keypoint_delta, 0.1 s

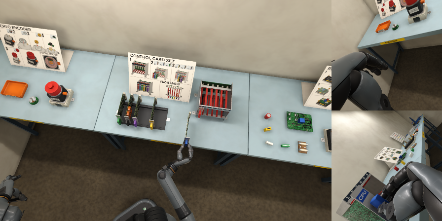R 119 1260 297, 17 -6 98, 98 -5 -17, 5, tips 16 33 123, 24 54 125, 6 54 125, -13 54 120. L -717 1135 54, 0 100 0, 55 0 -83, 96, tips 17 13 122, 29 -106 123, 6 -107 125, -18 -107 121. Base. Camera 1368, 0 93 38, 100 0 0

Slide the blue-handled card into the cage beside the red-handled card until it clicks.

R542498484505500499495500501t509549470i498470483m500483491r501494498 L500500500 B500500500
